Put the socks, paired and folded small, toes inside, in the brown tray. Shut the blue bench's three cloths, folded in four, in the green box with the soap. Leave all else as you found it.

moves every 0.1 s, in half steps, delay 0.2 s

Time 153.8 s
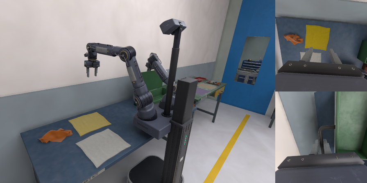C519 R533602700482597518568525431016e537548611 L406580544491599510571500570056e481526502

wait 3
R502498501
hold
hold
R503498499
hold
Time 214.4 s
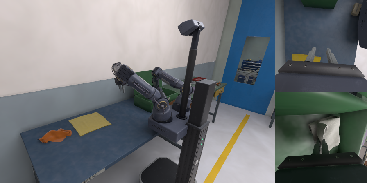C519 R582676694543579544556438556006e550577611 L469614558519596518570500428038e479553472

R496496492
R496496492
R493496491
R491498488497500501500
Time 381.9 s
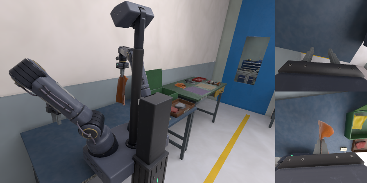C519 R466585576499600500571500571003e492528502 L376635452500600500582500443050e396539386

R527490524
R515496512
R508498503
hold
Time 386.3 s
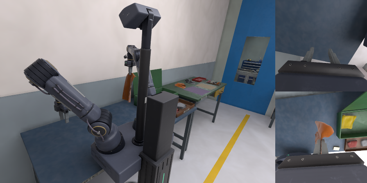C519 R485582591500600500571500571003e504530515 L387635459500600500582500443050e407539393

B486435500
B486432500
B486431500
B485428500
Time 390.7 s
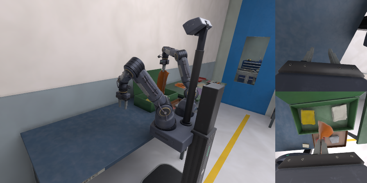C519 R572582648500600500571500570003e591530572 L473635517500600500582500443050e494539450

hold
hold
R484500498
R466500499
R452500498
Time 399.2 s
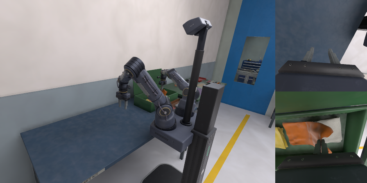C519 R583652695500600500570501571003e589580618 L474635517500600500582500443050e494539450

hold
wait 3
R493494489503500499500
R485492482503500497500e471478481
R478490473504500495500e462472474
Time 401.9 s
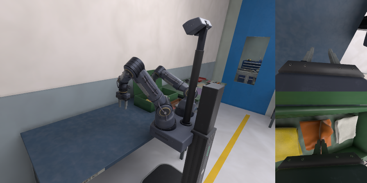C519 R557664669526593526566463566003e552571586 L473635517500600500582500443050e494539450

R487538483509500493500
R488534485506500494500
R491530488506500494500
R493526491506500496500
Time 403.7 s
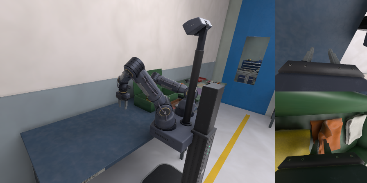C519 R551678663535587536561450561016e542584578 L473635517500600500582500443050e494539450

R501498498494500506500
R501496498490500511500
R499496497487500512500e519480524
R498500495485500514500
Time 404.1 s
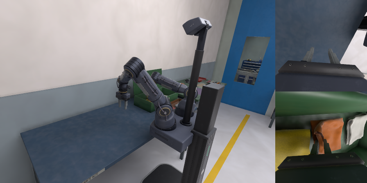C519 R551678663534588534562452562016e543583579 L473635517500600500582500443050e494539450

R494502494483500517500
R493502491483500519500
R493502489481500519500
R493502489481500517500
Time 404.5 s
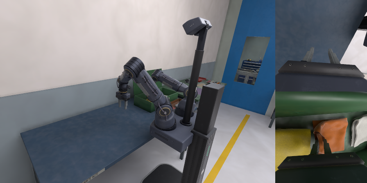C519 R550678662523595523567468567016e548578584 L473635517500600500582500443050e494539450

R493502491483500517500
R493502491484500516500
R493502489485500514500
R493496489487500512500
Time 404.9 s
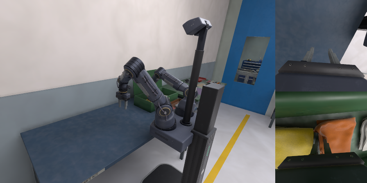C519 R548679660511599511570485570016e554574591 L473635517500600500582500443050e494539450

R493486489490500511500
R494474492493500508500
R493468489494500506500
R498464493496500505504
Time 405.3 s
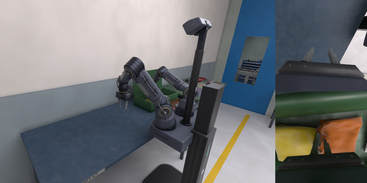C519 R546677659502600503571496571016e559572596 L473635517500600500582500443050e494539450

R503462497
R511460500500500500507e505480491
R515460501e505480491
R518462502500500500511e508480494
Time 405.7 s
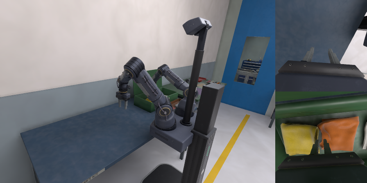C519 R546670657500600500571500571016e562567595 L473635517500600500582500443050e494539450

R521462501e512478496
R520466503500500500505e511482498
R518472502e511486500
R515480501e508492501
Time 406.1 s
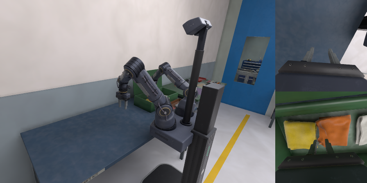C519 R549663658500600500571500571027e564562593 L473635517500600500582500443050e494539450

Re502498501
hold
hold
hold
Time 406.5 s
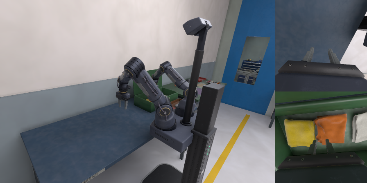C519 R552659658500600500571500571030e566559593 L473635517500600500582500443050e494539450

hold
R512508502500500500494
R520518503500500500488
R528526504
R530528504499500502482
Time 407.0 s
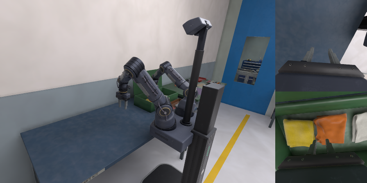C519 R553661659500600500571500571030e566560593 L473635517500600500582500443050e494539450

R536534506
R537534504500500500496
R535532504
R530528504500500500493
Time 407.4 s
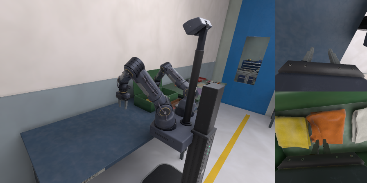C519 R559667660499600500571501571007e568562597 L473635517500600500582500443050e494539450

R527524503
R520518503
R512510502
R504502499
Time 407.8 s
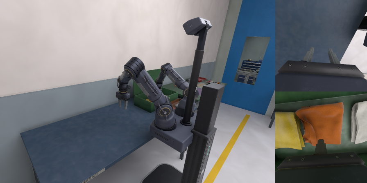C519 R564673661500600500571500571000e570564600 L473635517500600500582500443050e494539450

hold
hold
R503508497
R506518496
R506528494
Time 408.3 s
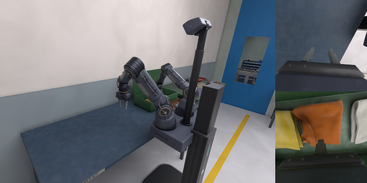C519 R566674661500600500571500571000e570565601 L473635517500600500582500443050e494539450

R505528493
R505524491
R503514492
R500506494e491508497
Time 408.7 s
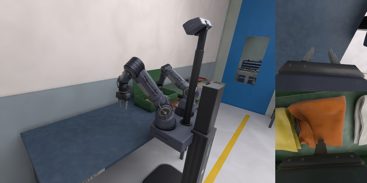C519 R567679660500600500571500571000e570567602 L473635517500600500582500443050e494539450

R496502492
R493502489
R490502486
R487502483
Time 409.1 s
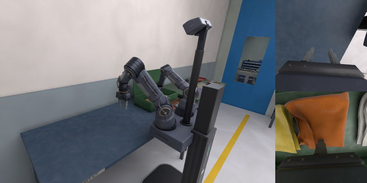C519 R566681659500600500571500571000e569568602 L473635517500600500582500443050e494539450

R483500481
R482500479
R482502479
R482500479
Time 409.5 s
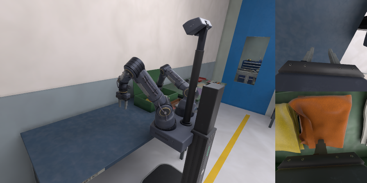C519 R564681656500600500571500571000e568567600 L473635517500600500582500443050e494539450

R482500479
R484500480
R486500480
R486500485
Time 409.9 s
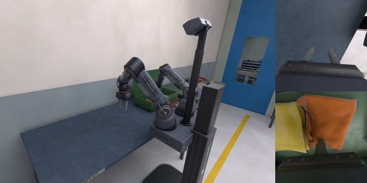C519 R560681652500600500571500571000e565566598 L473635517500600500582500443050e494539450

R488500487
R491494488
R493484489
R494474492
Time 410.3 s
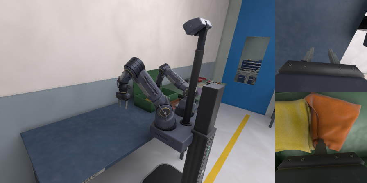C519 R557681649500600500571500571000e564565596 L473635517500600500582500443050e494539450

R496468494500500500510
R498462495500500500508
R499458496500500500512
R501452496e503474480
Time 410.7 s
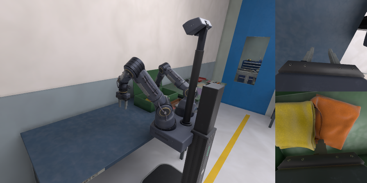C519 R555677648500600500571500571000e564562593 L473635517500600500582500443050e494539450

R501448496500500500518e503474478
R501444496e505472479
R501444496500500500518
R501448496
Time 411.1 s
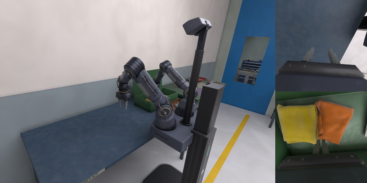C519 R555667647500600500571500571006e565556589 L473635517500600500582500443050e494539450

R503452497500500500506
R503458497
R503466497
R503480499
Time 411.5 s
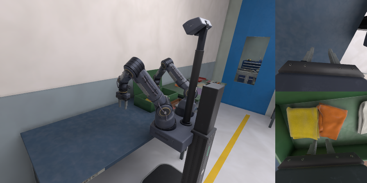C519 R555656646500600500571500571030e567550585 L473635517500600500582500443050e494539450

hold
hold
hold
hold
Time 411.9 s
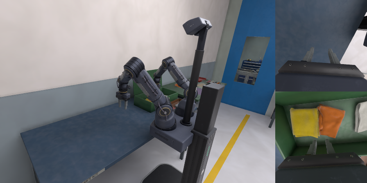C519 R555652646500600500571500571030e568548583 L473635517500600500582500443050e494539450

R506516508500504500500
R510532520500510500500
R512540527500514500500
R512538525500514500500
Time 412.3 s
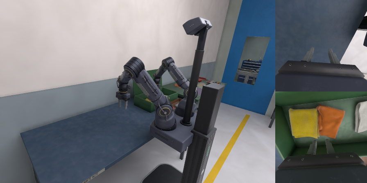C519 R556654647500600500572500569030e568549584 L473635517500600500582500443050e494539450

R512538525500514500500
R510540525500514500500
R510540525500514500500
R510538525502514501500e491540525
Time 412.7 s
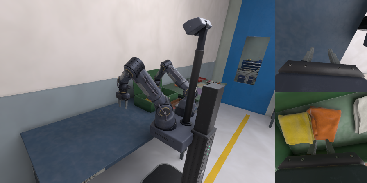C519 R558662653500600500579500562030e567556590 L473635517500600500582500443050e494539450

R512538527502514501500e493540525
R510538527500512500500e495542526
R512538525499514502500e499540527
R511538523499514502500
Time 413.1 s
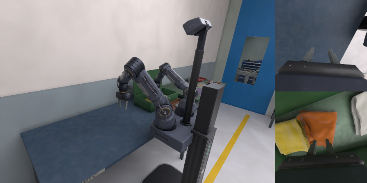C519 R559670658500600500584500554030e565563596 L473635517500600500582500443050e494539450

R507532515502508501500
R502526505
R502520501
R501518498500500500500
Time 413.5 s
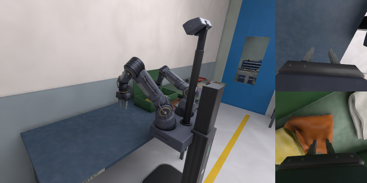C519 R561678663500600500588500547030e565571601 L473635517500600500582500443050e494539450

R501512498
hold
R505502504500496500500
R507502509500492500500
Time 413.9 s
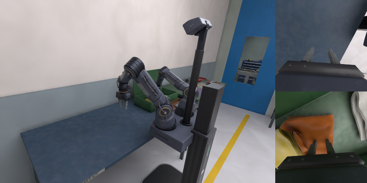C519 R561681663500600500588500547030e565573602 L473635517500600500582500443050e494539450

R510502514500490500500
R511502512499492502500
R511502512499492502500
R510502514500490500500
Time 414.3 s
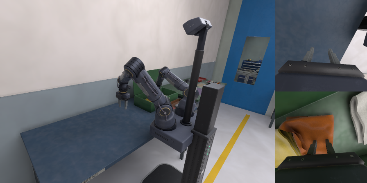C519 R562681665500600500586500552030e566574603 L473635517500600500582500443050e494539450

R510502514500490500500
R511502512500490500500
R511502512500490500500
R511502512500490500500
